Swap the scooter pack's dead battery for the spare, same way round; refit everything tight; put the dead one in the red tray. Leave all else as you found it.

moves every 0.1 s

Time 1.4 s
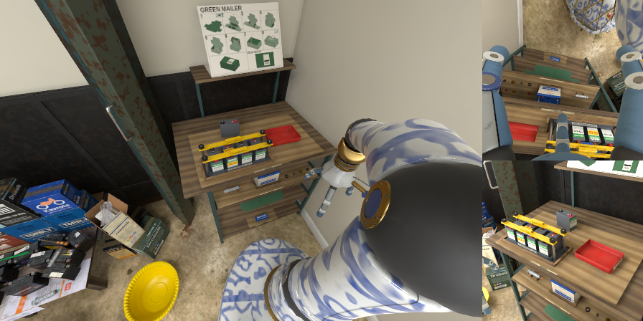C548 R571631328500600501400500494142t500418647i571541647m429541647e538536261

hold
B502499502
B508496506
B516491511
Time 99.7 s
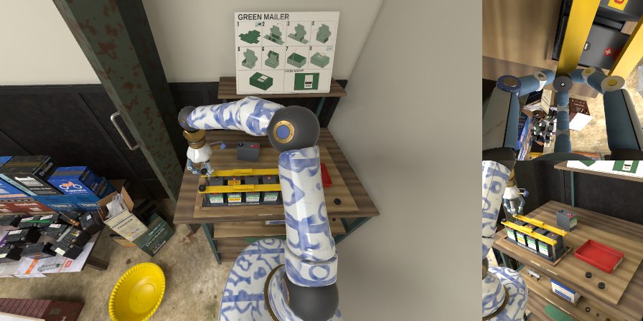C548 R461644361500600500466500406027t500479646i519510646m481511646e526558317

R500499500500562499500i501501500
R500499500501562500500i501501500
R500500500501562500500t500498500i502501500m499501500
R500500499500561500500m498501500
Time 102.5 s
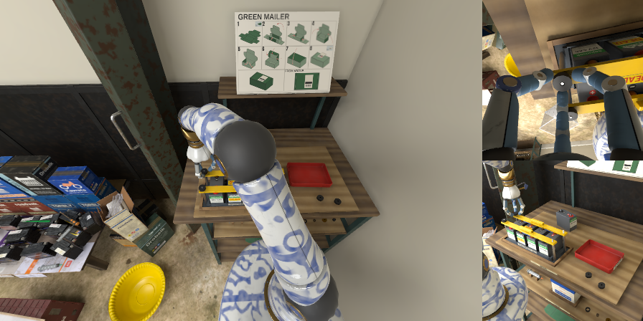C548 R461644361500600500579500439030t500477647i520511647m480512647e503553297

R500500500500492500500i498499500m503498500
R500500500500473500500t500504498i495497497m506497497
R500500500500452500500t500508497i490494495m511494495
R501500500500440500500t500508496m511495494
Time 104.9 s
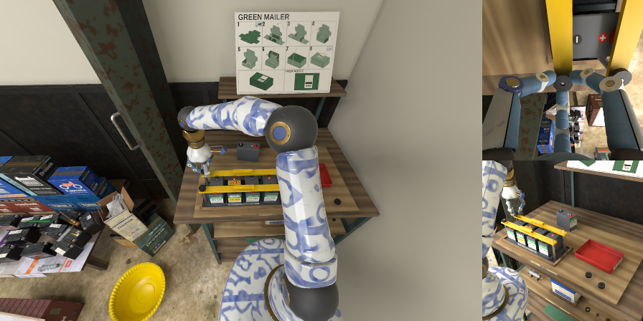C548 R461644361500600500459500409021t500482645i516509646m483509646e525557315

R500499500499439500500
R501499500500439500500
R501499500500443500500
R501499500500463500500
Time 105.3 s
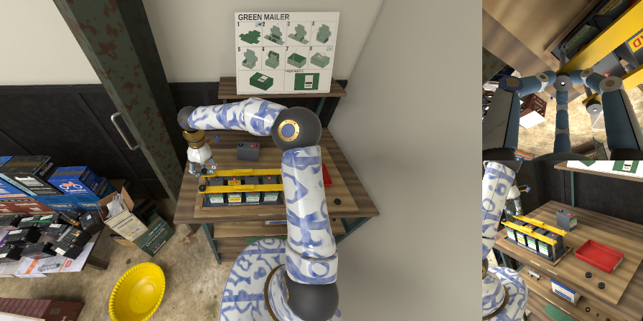C548 R461644361500600500540500408021t500482645i516509646m484509646e529560320

R501499500500485500500t500511495i484490491m517495491
hold
hold
R501499500500502500500t500509497i488492494m513496494
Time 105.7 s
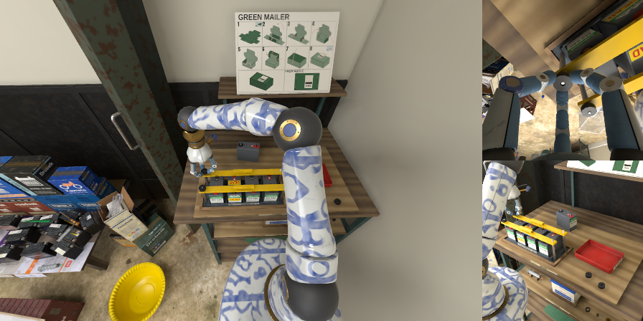C548 R461644361500600500545500411021t500482645i516509646m484509646e530561321

R501499500500507500500t500503499i496497498m505498498
R501499500500527500500t500499500i500501500m499500500
R501499500500549500500i501501500m499500500
R501499500500560500500t500499500i501501500m499501500
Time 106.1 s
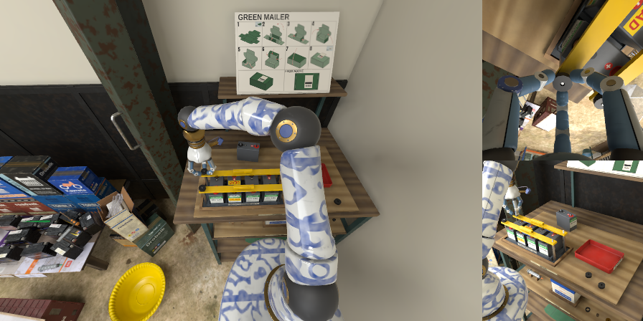C548 R461644361500600500500500400025t500479646i518510646m482510646e528559319

R500500500500561500500t500498500i502501500m499501500
R500500500500562500500t500497500i502502500m498501500
R500499500501561499500t500498499
R500499500501561499500e491496491
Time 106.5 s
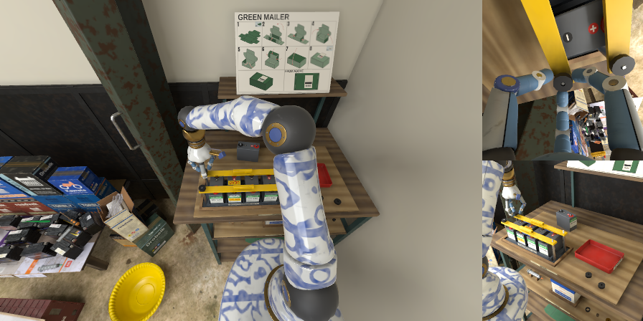C548 R461644361500600500422500437030t500477646i520512646m480511646e523556314

R500499500500561500500t500499500i502501500m498501500
R500500500500561500500t500498501
R500500500500562500500
R500500499501562500500m499501500
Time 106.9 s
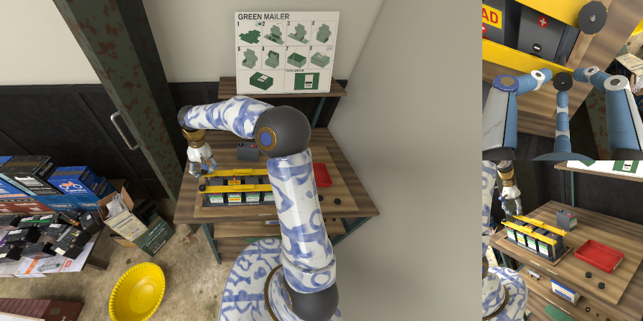C548 R461643361500600500401500510033t500475646i521512646m479512646e519554310

R500500500500561500500i501500500
R500499500500561500500t500499500
R500500500500561500500
R500500499500561499500
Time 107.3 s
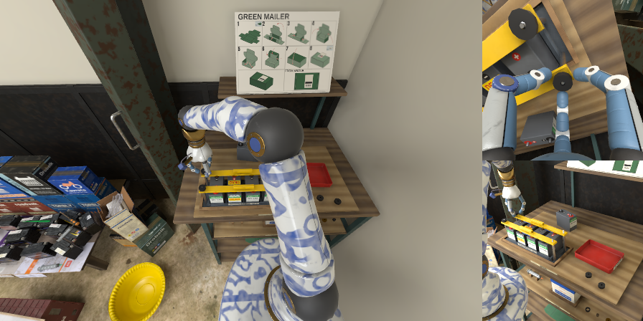C548 R461643361500600500455500589035t500474646i522512646m478513646e515553306

R500500500501561499500
R500499500501561500500
R501499500501562500500
R501499500500561500500
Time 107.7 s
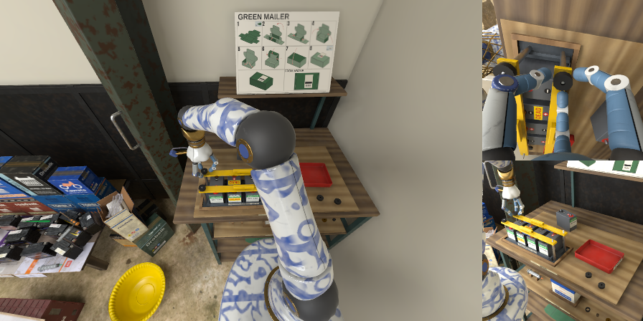C548 R461643361500600500541500591035t500474646i522512646m478513646e511552303

R500500500500557500500
R500500500500536500500
R500500500500514500500
hold
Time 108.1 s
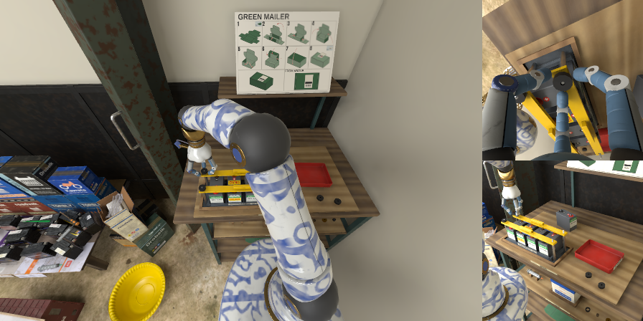C548 R461643361500600500576501565035t500474646i522512646m478513646e509552301

hold
Rt500502500i498499500m502499500
R500500500501498500500t500504500i496498500m504498500
R500500500500496500500t500504500
R500499500500492500500t500504500i496498500m504498500
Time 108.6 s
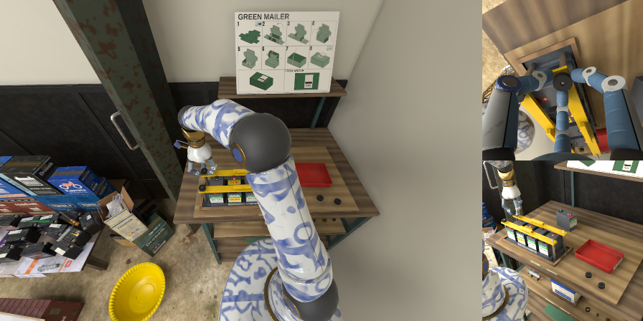C548 R461643361500600500573500568027t500478646i519511646m481511646e509552301

R500500500500474500500t500504500i496498500m504498500
R500500500500455500500t500502499i498499499m503498499
R501500500500445500500t500506497i492495496m509495495
R500500500499443500500t500511495i486491492m516493492
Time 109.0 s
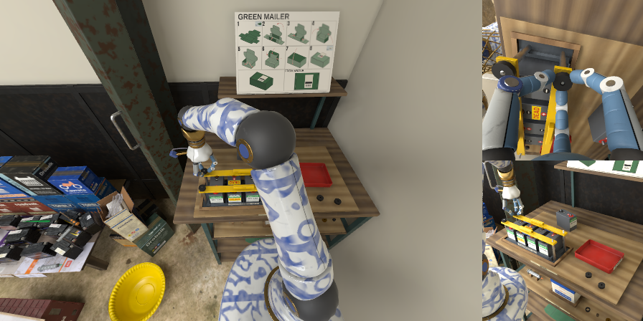C548 R461643361500600500518500598022t500481646i516510646m483508646e511552303

R500499500499443500500t500512494i485490491m517493491
R500499500500443500500t500511495
R500499500500442500500m516494492
R500499500499442500500
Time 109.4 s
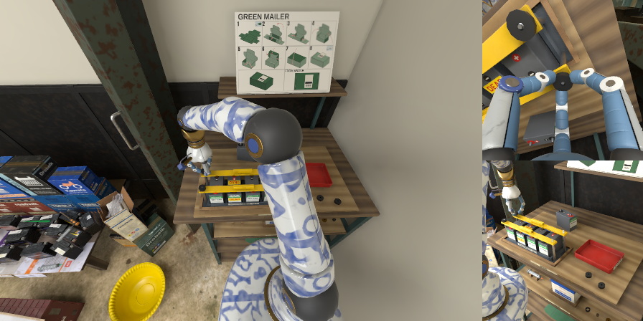C548 R461644361500600500439500579021t500481645i516510645m484508645e514553306

R500499500499443500500m516495492
R500499500499443500500
R500499499499442500500e512503510
R500499499499442500500
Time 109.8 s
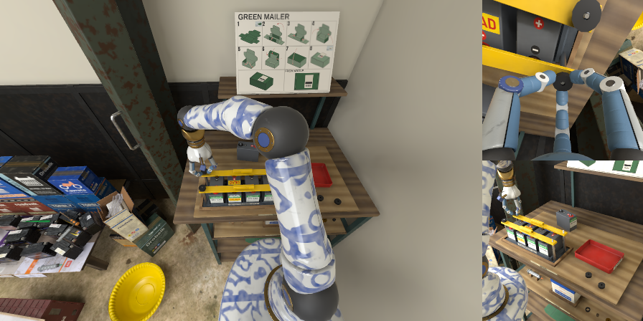C548 R461644361501600500400501508021t500482645i516510645m484508645e518554309

R500499499500443501500
R500499499500443501500
R500499500499443500500
R500499500499443500500
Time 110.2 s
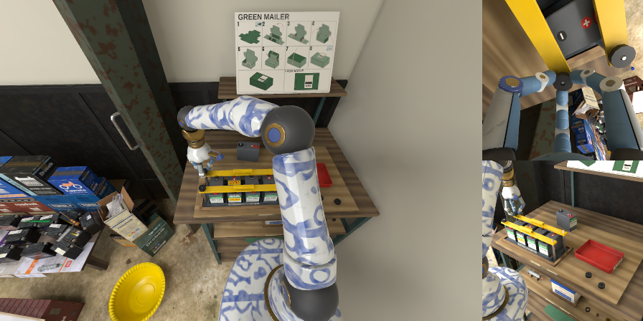C548 R461644361500600500426500432021t500482645i516510645m484508645e522556313

R501499499500443500500i485490491m517496492
R501499499500443500500
R500499500500443500500
R501499500499443500500
